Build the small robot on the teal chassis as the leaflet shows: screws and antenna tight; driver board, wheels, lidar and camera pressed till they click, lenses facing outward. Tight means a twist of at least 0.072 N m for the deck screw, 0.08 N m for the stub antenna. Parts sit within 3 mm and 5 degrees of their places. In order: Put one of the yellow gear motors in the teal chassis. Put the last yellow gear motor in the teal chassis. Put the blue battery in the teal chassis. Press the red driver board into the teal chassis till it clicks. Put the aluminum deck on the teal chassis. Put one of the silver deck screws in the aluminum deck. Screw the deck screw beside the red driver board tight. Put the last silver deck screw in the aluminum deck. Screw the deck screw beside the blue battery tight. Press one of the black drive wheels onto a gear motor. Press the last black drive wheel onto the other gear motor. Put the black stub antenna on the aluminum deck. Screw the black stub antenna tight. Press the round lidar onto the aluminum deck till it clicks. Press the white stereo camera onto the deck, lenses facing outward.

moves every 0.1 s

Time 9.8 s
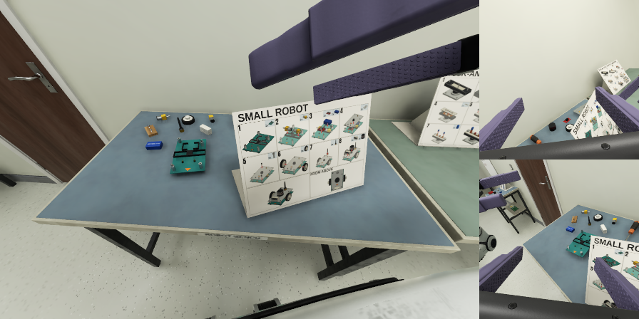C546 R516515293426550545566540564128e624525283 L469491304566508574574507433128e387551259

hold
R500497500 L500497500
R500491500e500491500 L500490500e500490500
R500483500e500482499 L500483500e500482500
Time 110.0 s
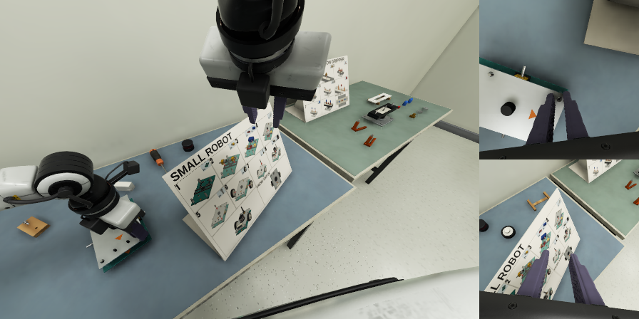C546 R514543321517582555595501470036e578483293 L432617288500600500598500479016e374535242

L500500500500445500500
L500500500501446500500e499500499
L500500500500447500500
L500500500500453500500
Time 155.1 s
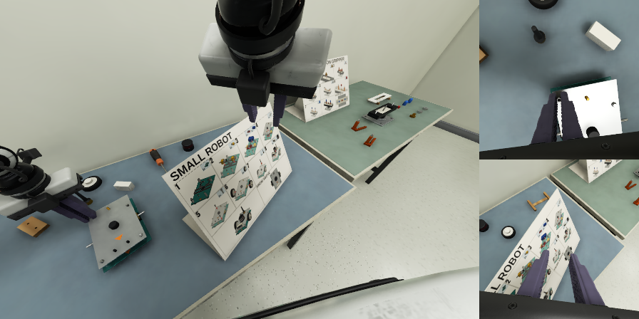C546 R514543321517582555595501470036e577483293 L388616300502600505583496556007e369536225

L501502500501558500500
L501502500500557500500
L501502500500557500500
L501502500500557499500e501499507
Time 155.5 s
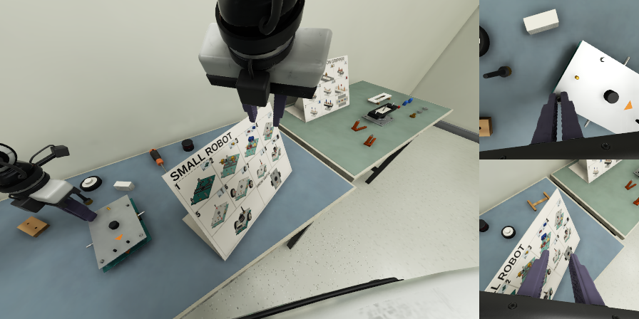C546 R514543321517582555595501470036e578483293 L388616300505600503596496473007e369536226

L501502500500557499500
L501502500500557500500
L501502500500557500500
L501502500499557500500
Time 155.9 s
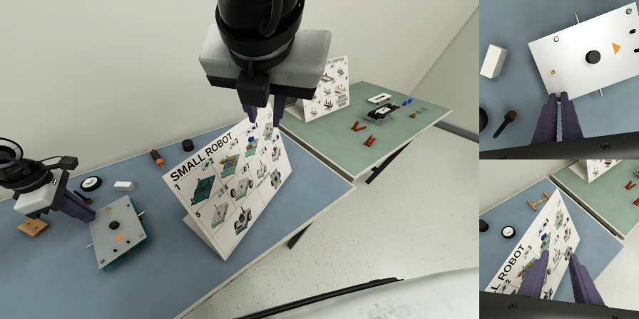C546 R514543321517582555595501470036e577483293 L388617300505600498541496409007e370536229

L501502500499557500500e502498508
L501502500500557499500
L501502499500557499500
L501501499500557500500
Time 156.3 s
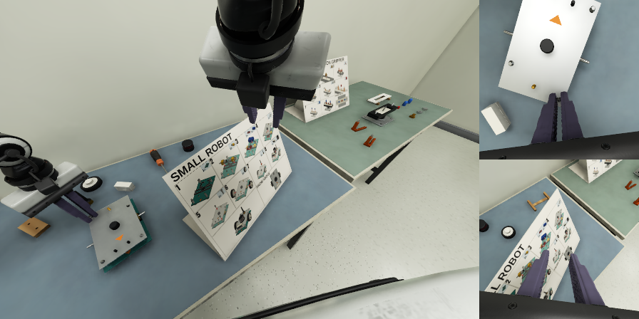C546 R514543321517582555595501470036e577483293 L388617300501600495458496410007e371536231

L500501499499557500500
L500501500499557500500e500498503
L500501500499555500500
L500501499500548500500
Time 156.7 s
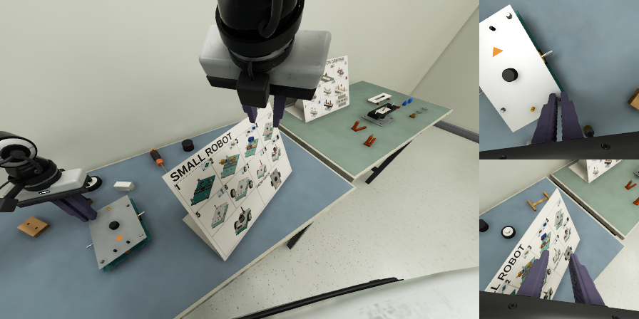C546 R514543321517582555595500470036e577483293 L388617300497600495404495473007e371535232

L500501499500538500500
L500501499500521500500
hold
L500501500499501500500
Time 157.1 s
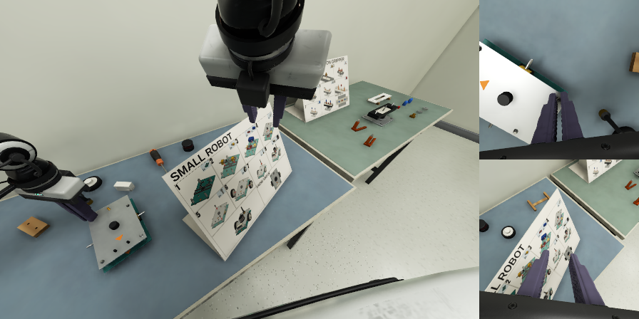C546 R514543321517582555595501470036e577483293 L388617300495600497400496508007e370536231

hold
hold
L500501500500500500510
L500501499500500500508
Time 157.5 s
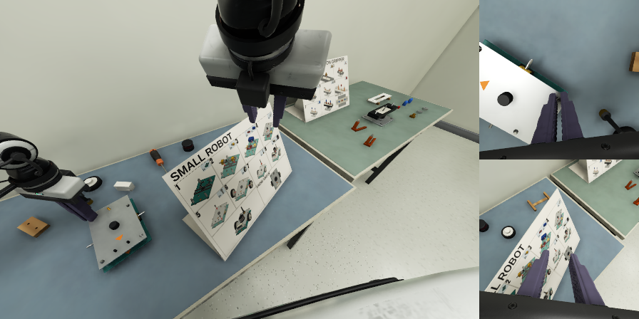C546 R514543321517582555595501470036e577483293 L388617300495600496400496509007e371536231

hold
hold
L501501500500497500500
L501501500500482500500
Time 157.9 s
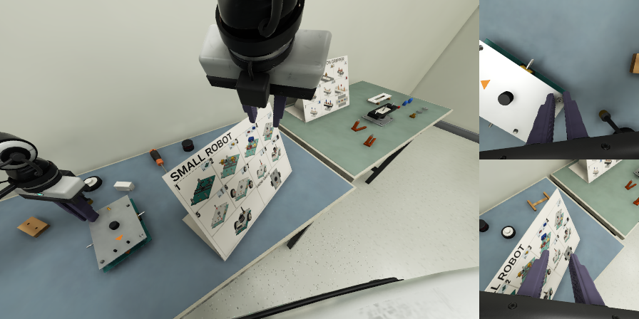C546 R514543321517582555595501470036e577483293 L388617300495600497400496507015e370536231

L500501500501465500500e500498502
L499501501501454500500
L499501502501448500500
L499501502502445500500
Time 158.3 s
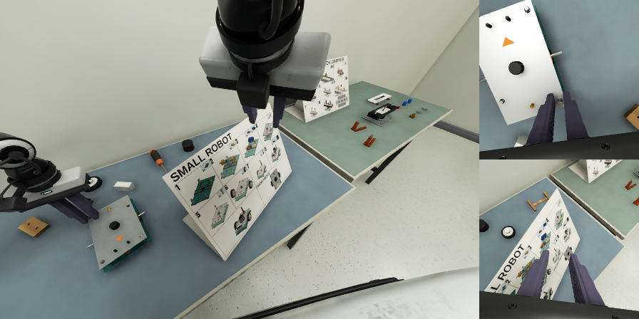C546 R514543321517582555595501470036e577483293 L389617299498600495416496446015e370536231

L498501501502445500500
L498500501502446500500e498499496
L499500501501446500500
L500500500501446500500
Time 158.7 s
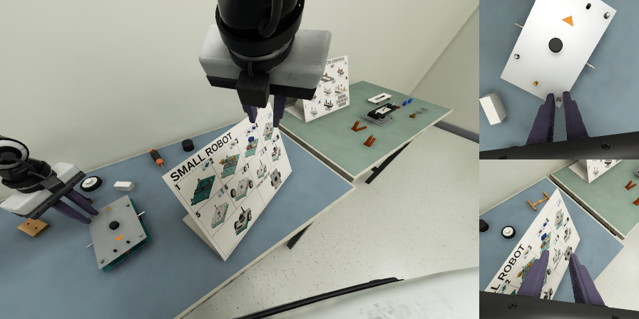C546 R514543321517582555595500470036e578483293 L388617300501600498483498402015e370535230

L500500500500446500500
L500500500500446500500
L500500501500446500500e499498499
L500500501500446500500
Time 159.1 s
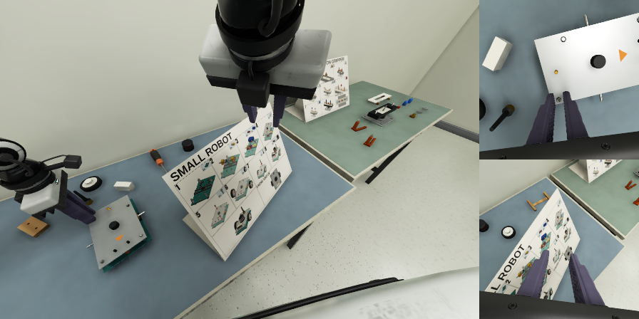C546 R514543321517582555595501470036e577483293 L388617300502600499568498427015e370536229

L500500500500446500500
L501500499500446500500
L500500500500446500500
L500500501500446500500e499498500
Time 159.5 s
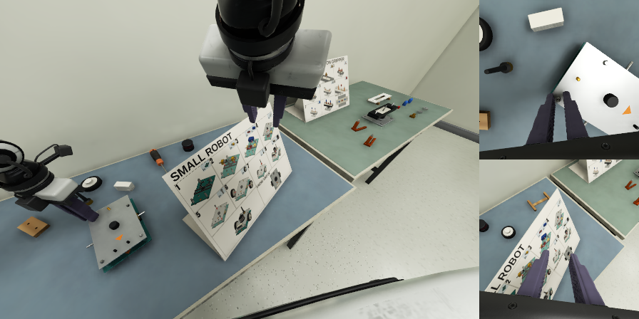C546 R514543321517582555595501470036e578483293 L388617300502600501600498500015e370536227

L500500501500446500500
L500500500500446500500
L499500500500446500500
L500500500500446500500
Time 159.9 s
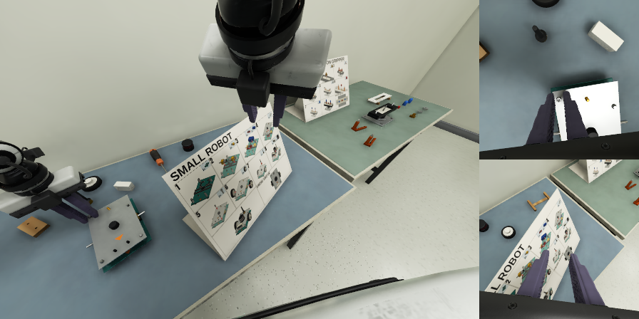C546 R514543321517582555595501470036e578483293 L388617300501600502568498574015e369536227

L500500500500447500500e501497502
L500500500500454500500
L500500500500465500500
L500500500500480500500
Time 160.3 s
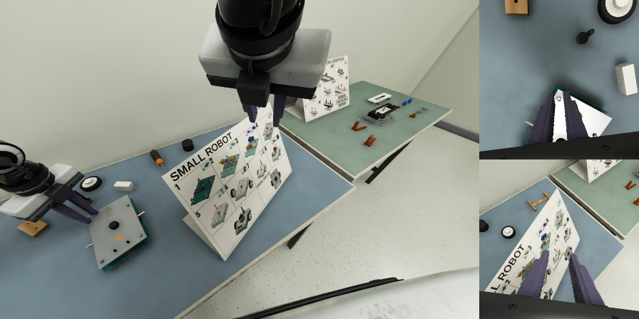C546 R514543321517582555595501470036e577483293 L388617300499600502516498599015e369535227

hold
hold
hold
L500500500500500500484
hold
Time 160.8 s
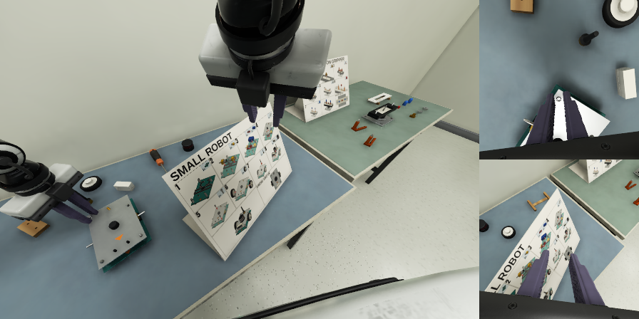C546 R514543321517582555595501470036e578483293 L388617300499600502510498599015e370535227

hold
hold
hold
hold
L500500500500510500500
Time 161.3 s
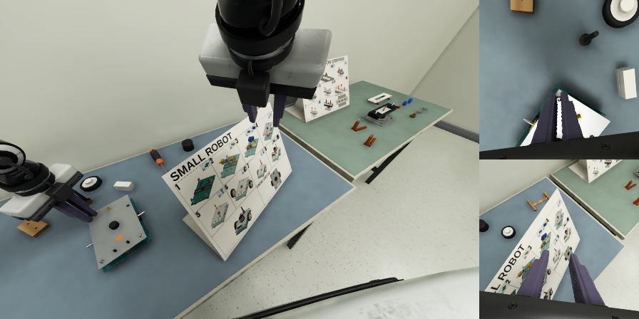C546 R514543321517582555595501470036e578483293 L388617300499600502512498599007e369535227

L500500500500527500500
L500500500500540500500
L500500500500548500500
L500500500500553500500
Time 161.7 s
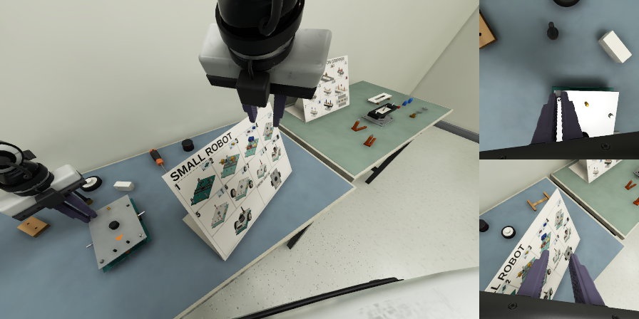C546 R514543321517582555595501470036e578483293 L388617300501600502561498579007e369536227

L501500500500554500500e501497502
L501500500500554500500
L501500500500554500500
L501500500500554500500
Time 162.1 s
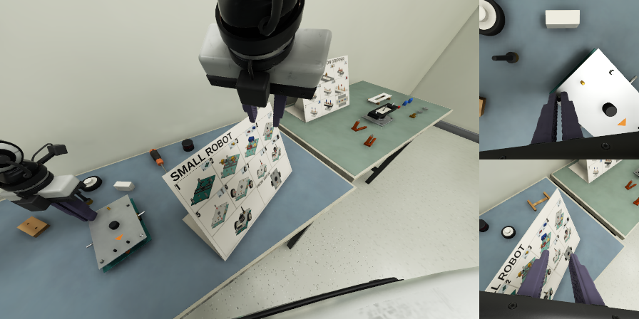C546 R514543321517582555595500470036e578483293 L388617300502600501600498510007e370535227

L501500500500554500500
L501500500500554500500
L501500499500554500500e500498503
L501500499500554500500
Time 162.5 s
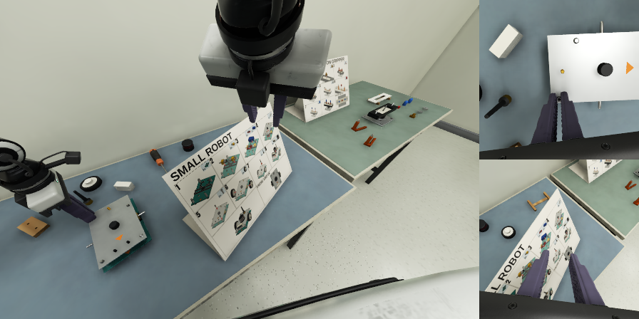C546 R514543321517582555595500470036e578483293 L388617300501600500568499426007e370536228

L501500499500554500500
L501500499500555500500
L501500499500555500500
L501500499499554500500e500498503
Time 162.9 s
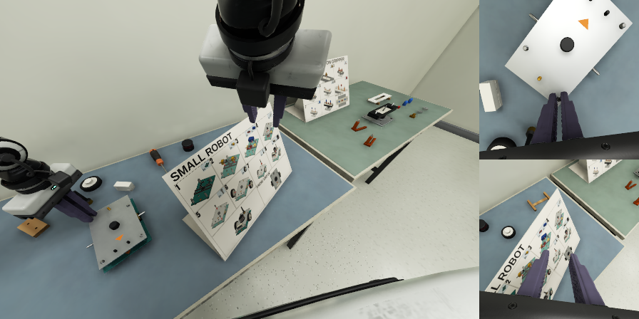C546 R514543321517582555595500470036e578483293 L388617300501600499502499400007e370536229

L500501499499554500500
L500501500499554500500
L500501499499554500500
L500501499500554500500
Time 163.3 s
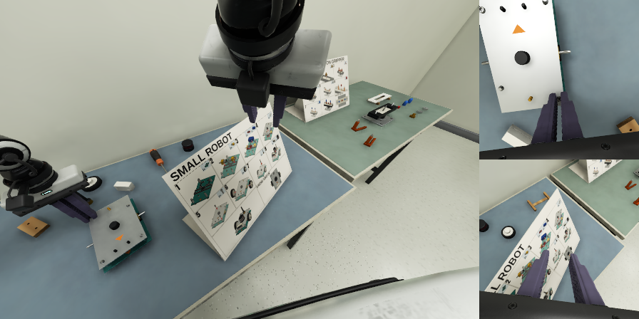C546 R514543321517582555595501470036e577483293 L388617300499600499421498439007e370536230

L500501499500554500500e499498500
L500501499499549500500
L499501499499541500500
L499501499499528500500
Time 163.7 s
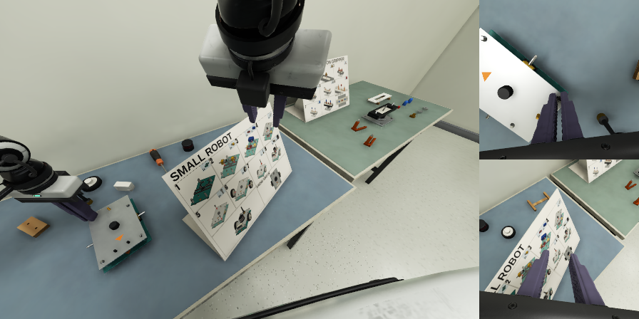C546 R514543321517582555595501470036e577483293 L388617300499600499400499497007e370535229

L499501499500513500500
hold
hold
L499501500499499500510
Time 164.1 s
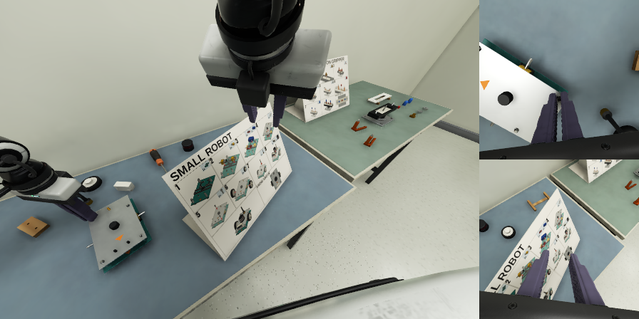C546 R514543321517582555595501470036e577483293 L388617300499600500400499509007e370535229

L499501500499499500508
hold
hold
hold
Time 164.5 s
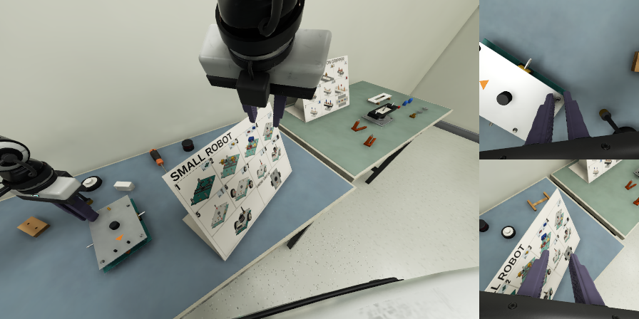C546 R514543321517582555595501470036e578483293 L388617300499600499400499508016e370536229

hold
L500501500500497501500
L500500500500482500500
L500500500500466500500
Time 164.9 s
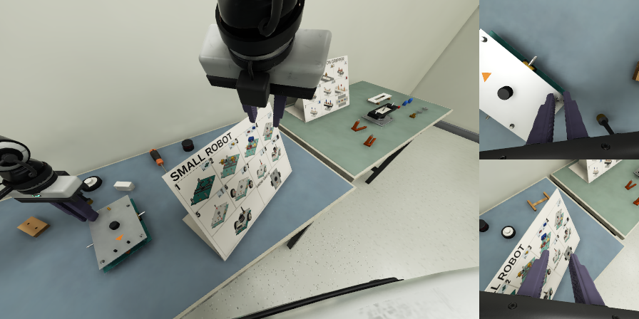C546 R514543321517582555595501470036e577483293 L388617300499600499401499490015e370536229

L500501501500454500500e500498501
L500500501501448500500
L500500501501446500500
L501500500500446500500
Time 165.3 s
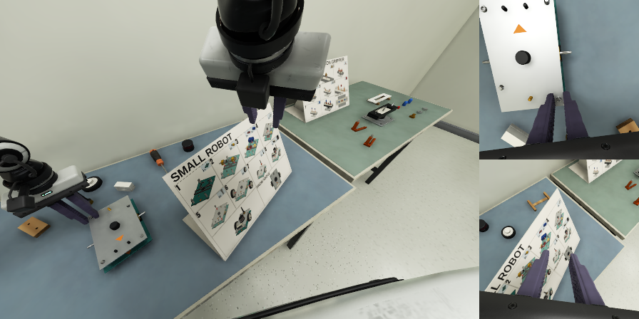C546 R514543321517582555595501470036e577483293 L388617300500600499437499423015e370536229

L500500500500446500500
L500500501501446500500e499498499
L500500500501446500500
L499500500500446500500
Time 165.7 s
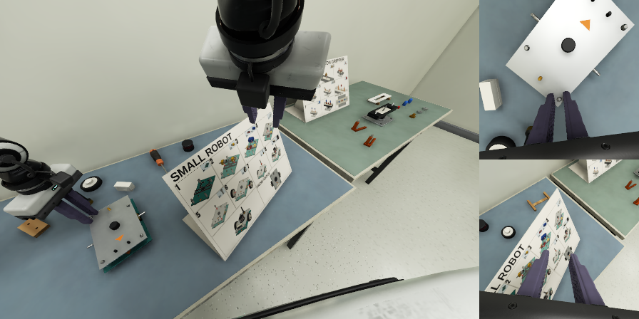C546 R514543321517582555595500470036e577483293 L388617300500600500514499401015e370536229

L500500500500446499500
L500500501500446500500
L500500500500446500500e499498499
L500500500501446500500
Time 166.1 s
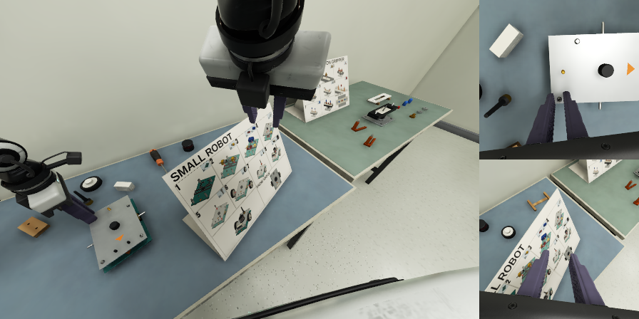C546 R514543321517582555595501470036e577483293 L388617300501600500582499443015e370536228

L500500500500446500500
L500500500500446500500
L500500500500446500500
L500500500500446500500e499498500
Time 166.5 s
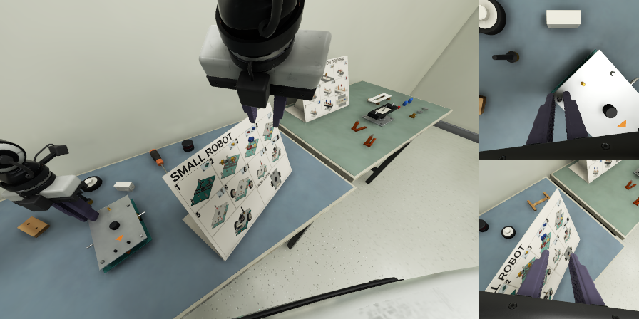C546 R514543321517582555595501470036e577483293 L388617300501600501599499511015e370536228

L500500500500446500500
L500500500500446500500
L500500500500446500500
L500500500500448500500
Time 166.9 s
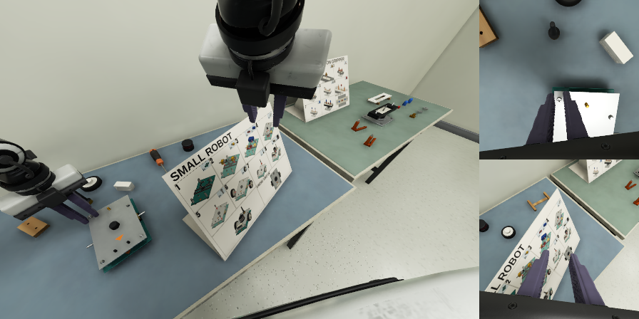C546 R514543321517582555595501470036e578483293 L388617300500600501551499586015e370536228

L500500500500455500500e500498502
L500500500500464500500
L500500500500480500500
hold
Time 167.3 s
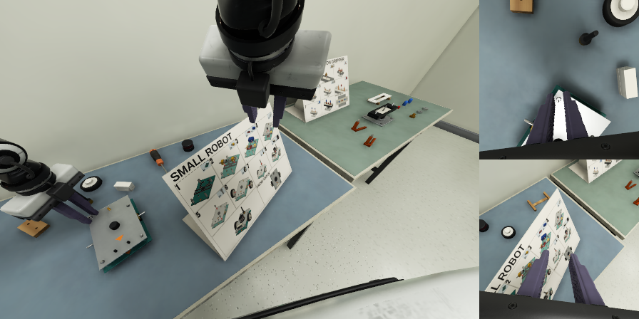C546 R514543321517582555595501470036e577483293 L388617300500600501510499599015e370536228

L500500500500499500500
hold
hold
L500500500500500500484
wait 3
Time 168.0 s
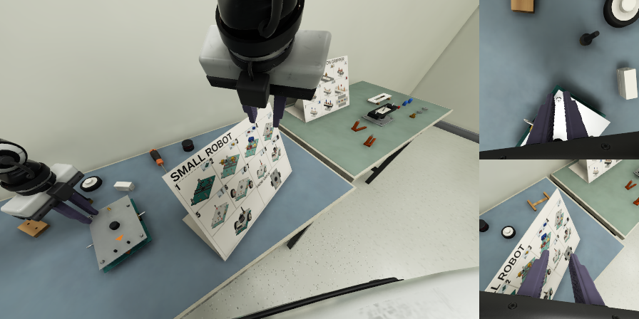C546 R514543321517582555595501470036e578483293 L388617300500600501510499600015e370536228

hold
hold
L500500500500503500500
L500500500500518500500
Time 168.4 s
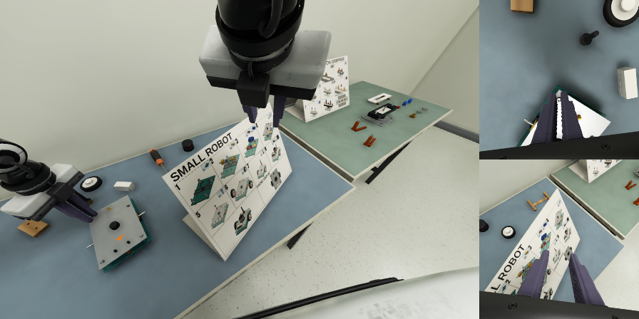C546 R514543321517582555595501470036e578483293 L388617300500600501511499599007e370536228

L500500500500534500500
L500500500500545500500
L500500500500551500500
Re500500499 L500500500500554500500e500497500
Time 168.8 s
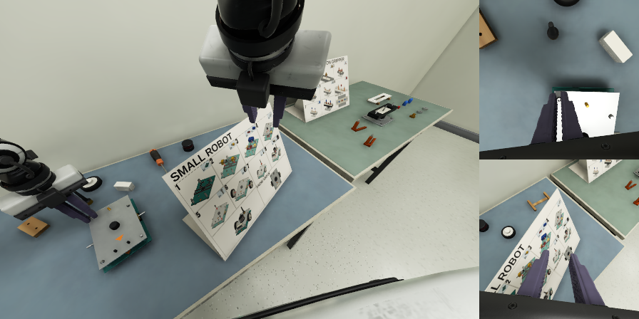C546 R514543321517582555595501470036e578483293 L388617300500600501568499573007e370536228

L500500500500554500500
L500500500500554500500
L500500500500554500500
L500500500500554500500
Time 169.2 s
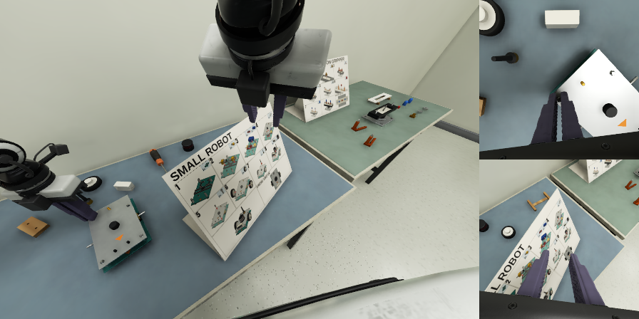C546 R514543321517582555595501470036e578483292 L388617300501600501600499499007e370536228

L500500500500554500500
L500500499500554500500e500498501
L500500499500554500500
L500500500500554500500
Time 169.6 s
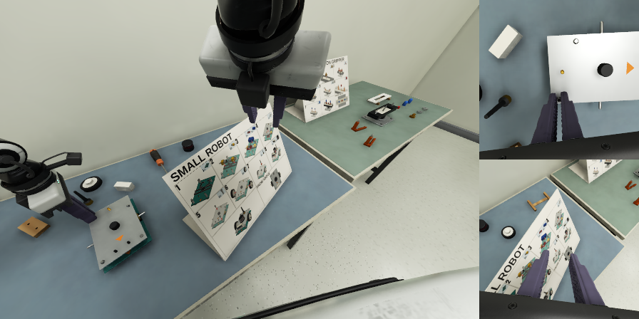C546 R514543321517582555595501470036e578483293 L388617300501600500567499426007e370536228

L500500500500554500500
L500500500500554500500
L500500500500554500500e500498502
L499500500500554500500
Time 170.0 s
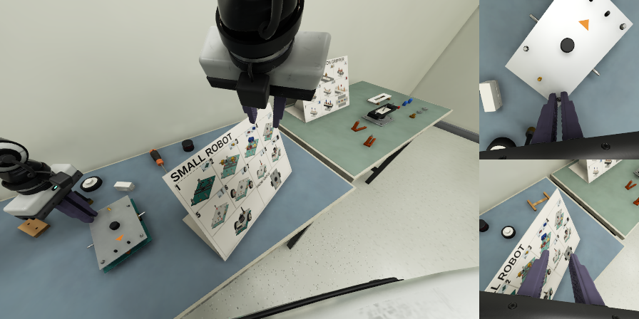C546 R514543321517582555595500470036e577483293 L388617300501600499502499400008e370536229

L499500500500554500500
L499500500500554500500
L500501500500554500500
L500501500500554500500e500498502
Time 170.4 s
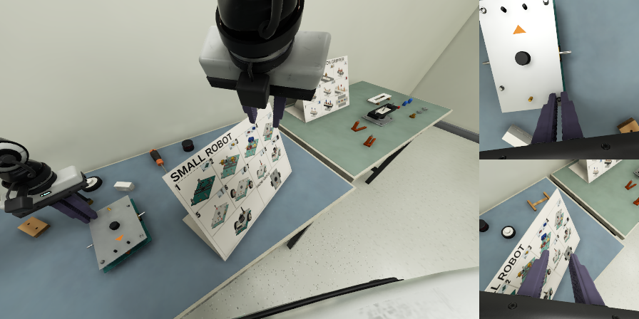C546 R514543321517582555595501470036e577483293 L388617300500600499421500438008e370536229

L500501500500553500500
L500501500500546500500
L500501500500536500500
L500501500500520501500
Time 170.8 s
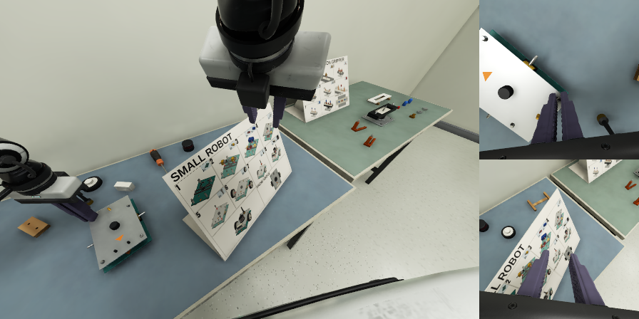C546 R514543321517582555595501470036e577483293 L388617300500600500400500496007e370536229

L500501500500507501500
hold
hold
L500501500499499500510
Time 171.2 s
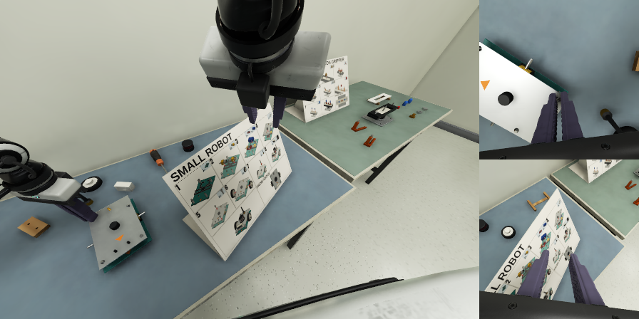C546 R514543321517582555595501470036e577483293 L388617300499600500400499509008e370536229

L500501500499499500508
hold
hold
hold
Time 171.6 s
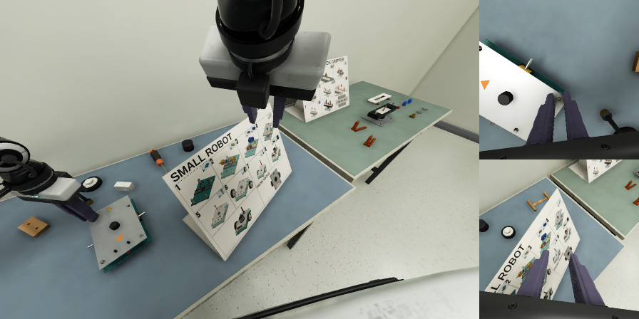C546 R514543321517582555595501470036e577483293 L388617300499600499400499508015e370536229

hold
L500501500500497500500
L500501500500482500500
L500500501500465500500
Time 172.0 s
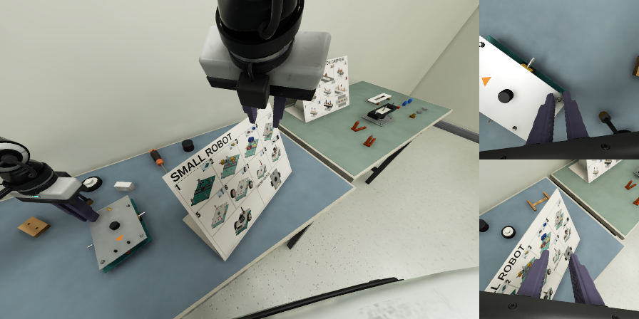C546 R514543321517582555595501470036e577483293 L388617300499600499400499497016e370536229

Re500500499 L499500502501454500500e500497500
L500500500500448500500
L500500500500446500500
L500500500500446500500
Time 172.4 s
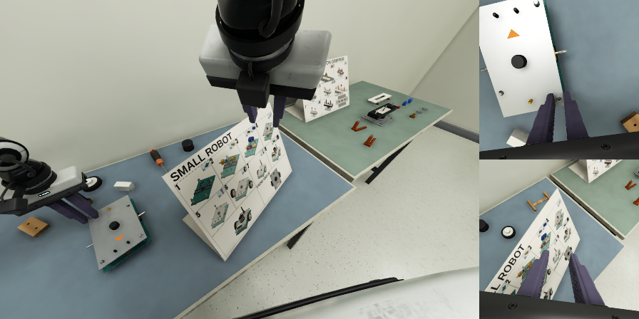C546 R514543321517582555595501470036e578483292 L388617300500600499429499430016e370535229

L500500500500446500500
L500500500500446500500
L500500500501446500500e499498499
L500500500501446500500
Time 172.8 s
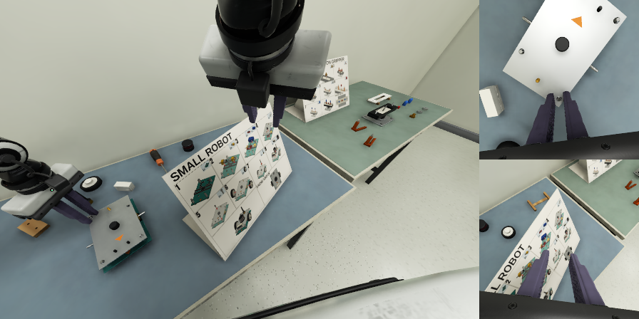C546 R514543321517582555595501470036e578483292 L388617300500600500503500400016e370536228

L500500500500446500500
L500500500500446500500
L500500500500446500500
L500500500500446500500e499498500
